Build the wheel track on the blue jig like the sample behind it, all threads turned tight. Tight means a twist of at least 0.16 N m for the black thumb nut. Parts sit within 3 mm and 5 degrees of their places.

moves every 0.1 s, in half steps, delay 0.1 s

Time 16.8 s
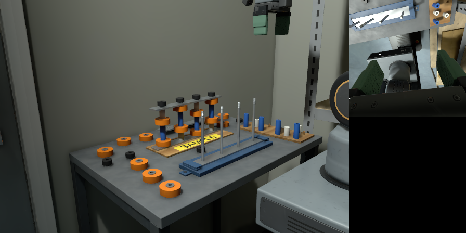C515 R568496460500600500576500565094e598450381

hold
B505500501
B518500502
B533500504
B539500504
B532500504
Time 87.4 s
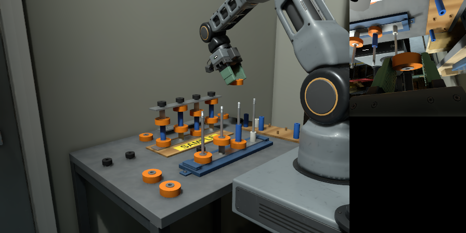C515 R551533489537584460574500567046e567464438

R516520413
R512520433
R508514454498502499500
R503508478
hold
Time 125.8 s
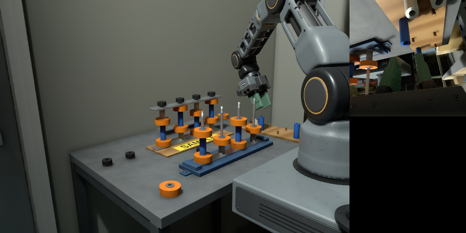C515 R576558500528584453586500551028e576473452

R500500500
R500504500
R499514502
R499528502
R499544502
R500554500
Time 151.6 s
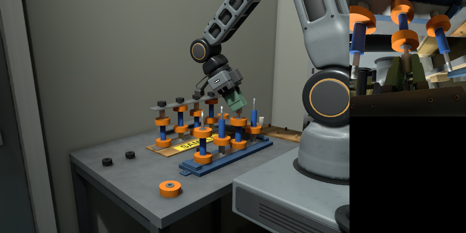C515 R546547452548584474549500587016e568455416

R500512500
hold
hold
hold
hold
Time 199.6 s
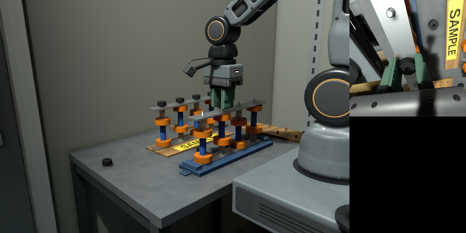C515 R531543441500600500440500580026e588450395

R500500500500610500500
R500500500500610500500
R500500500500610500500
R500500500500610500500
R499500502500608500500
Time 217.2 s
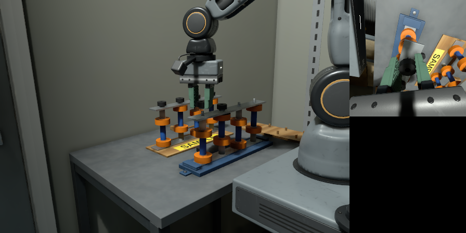C515 R516539426500600500407500538026e586450398

R502508507
R501508502
R500510500
R500512500
R500512500
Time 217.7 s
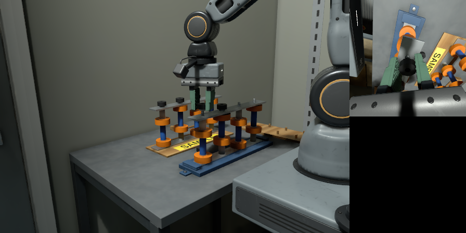C515 R517542428500600500407500538026e584450398

R502508501
R500504500
hold
hold
R500502500500544500500
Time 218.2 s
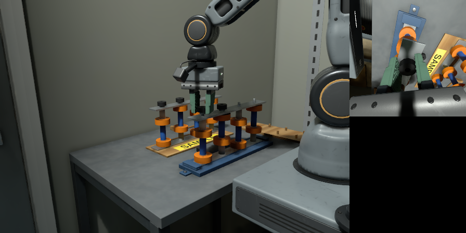C515 R517543428500600500407500538026e583450399

R500502500500586500500
R499502502500608500500
R499500502500610500500
R499500502500610500500
R499500502500610500500
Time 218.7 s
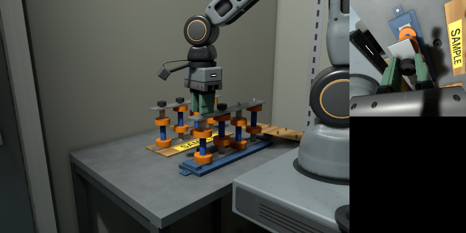C515 R517543428500600500461500592026e583450399

R499500502500610500500
R499500502500610500500
R499500502500610500500
R499500502500608500500
R501500502500610500500
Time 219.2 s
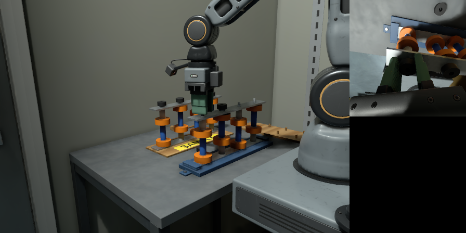C515 R517543428500600500555500583026e583450399

R501500502499610502500
R501500502499608502500
R501500502500610500500
R501500502500610500500
R501500502500602500510
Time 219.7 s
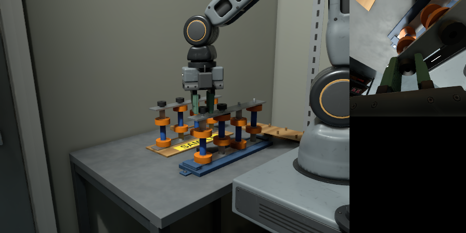C515 R517543428500600500600500501026e583450399

R501500502500566500506
R501500502500528500500
hold
hold
hold
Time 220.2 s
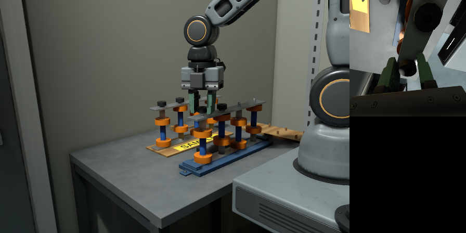C515 R517543429500600500592500462032e583450399

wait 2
R498500479
R497500468
R511500503
R527500550
R517500553
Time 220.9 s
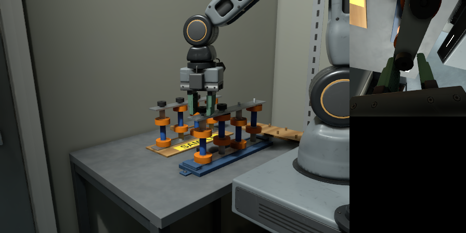C515 R517544426500600500593500462033e584450398

R495500524500500500500
R475500474
R470502441
R485500447
R507500477
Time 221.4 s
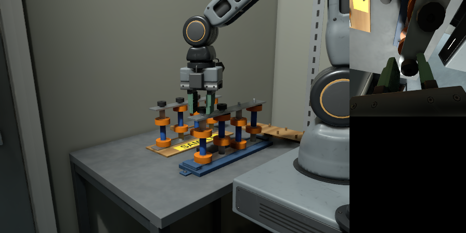C515 R516544427500600500593500462032e582450399

R527500527
R532500562
R519500556
R495500524
R473500473
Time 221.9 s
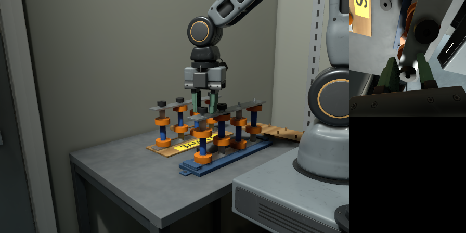C515 R519544432499600500593501462032e584450399

R468502438
R485500447
R507500477
R527500527
R532500562
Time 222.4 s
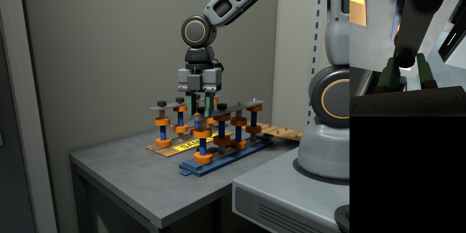C515 R516544424500600500593500462032e584450398

R519500556
R495500524
R473500473
R468500438
R483500445
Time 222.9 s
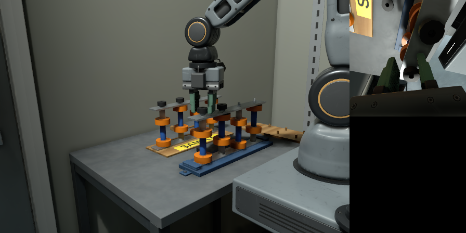C515 R517544431500600500593500462033e582450399

R507500477
R529500528
R532500562500498500500
R519500556
R495500524
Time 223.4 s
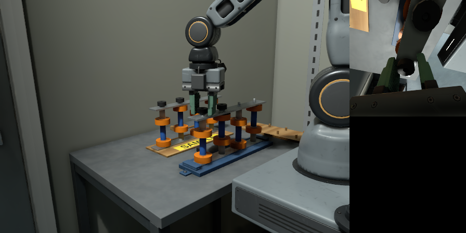C515 R518544430499600500593501463032e584450398

R473500473
R468502438
R485500447
R507500477
R527500527
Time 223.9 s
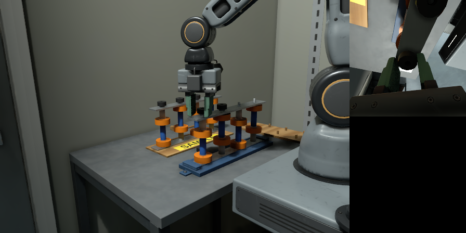C515 R515544425500600501593500463032e582450399

R532500560
R519500556
R495500524
R473500473
R469500443
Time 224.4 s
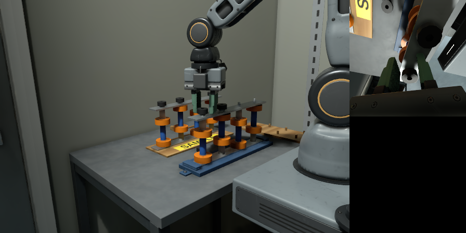C515 R518544433500600500593500463032e582450399

R487500467
R508500507
R515500519
hold
R500500500
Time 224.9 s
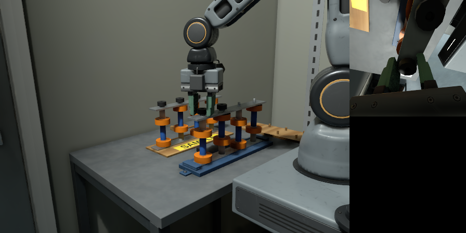C515 R517545428500600500593500463032e583450399

hold
hold
hold
hold
R498500480
R499500470
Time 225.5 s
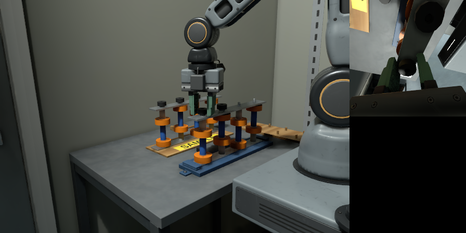C515 R517545428500600500593500463032e583450399

R513500506
R527500550
R517500553
R495500524
R475500474
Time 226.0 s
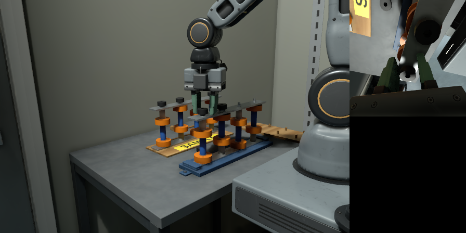C515 R519545432500600500593500463032e583450399

R468500440500500500500
R485500445
R507500477
R528500525
R531500557
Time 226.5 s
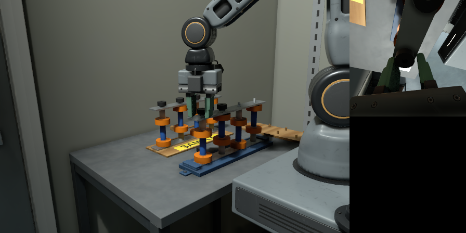C515 R516545424500600500593500463032e584450398

R516500538
R496500499501500498482
R489500482
hold
hold
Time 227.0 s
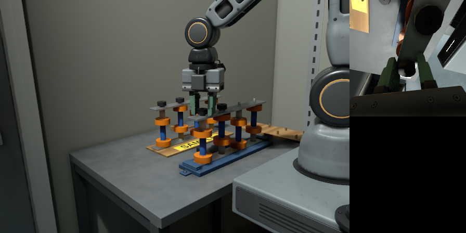C515 R517545429500600500593500464032e583450399

R502500501
hold
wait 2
R502500501500530500500
R502500501500556500500
R502500501500548500500
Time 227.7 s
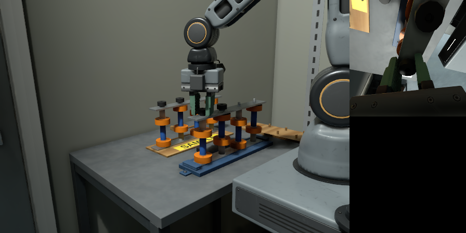C515 R517545428500600500593500462026e583450399

hold
hold
hold
R500500500500504500513
hold
hold
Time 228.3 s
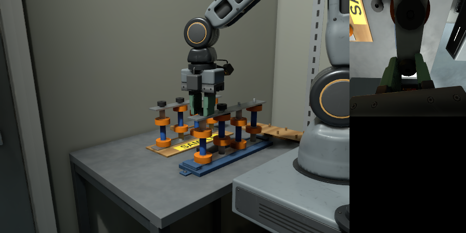C515 R517545428500600501580500440026e583450399

hold
hold
hold
hold
hold
hold
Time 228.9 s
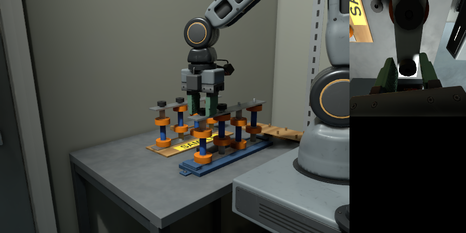C515 R517545428500600501580500439039e583450399

hold
R500484500
R501470502
R507468517500498500500
R516478536498496499500
R528488565500492500500
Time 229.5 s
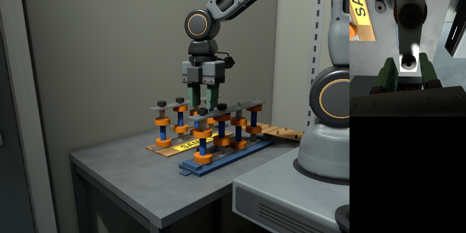C515 R518540429500600501580500440039e585450398

R539496587500490500500
R545500601500486500500
R547504606500484500500
R549506607502482501500
R547508606502482499500
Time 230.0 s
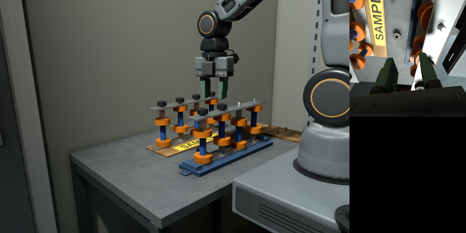C515 R528539454499600499586500450039e582450401

R547508606502482499500
R547510606501480498500
R547510606500478500500
R547512608502478501500
R547514606502478499500
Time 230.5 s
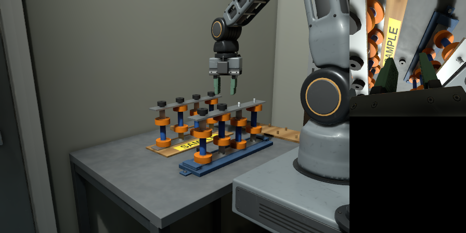C515 R540541482499600499594500466039e577453414

R547516606502478499500
R545520606500480500500
R545526606500480500500
R546532604502480499500
R545538599502480499500
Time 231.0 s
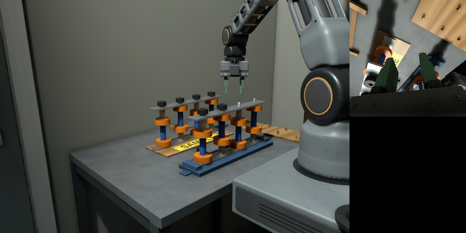C515 R552546509500600499599500484039e575460434

R541550594502482501500
R538562589502484501500
R532578574502486499500
R523584555501488498500
R513574533500492500500
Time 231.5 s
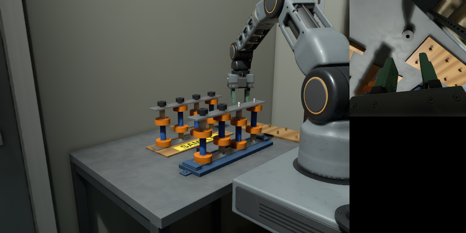C515 R562561531500600500600500498039e576475454

R504552514502496501500
R501526502
hold
hold
hold
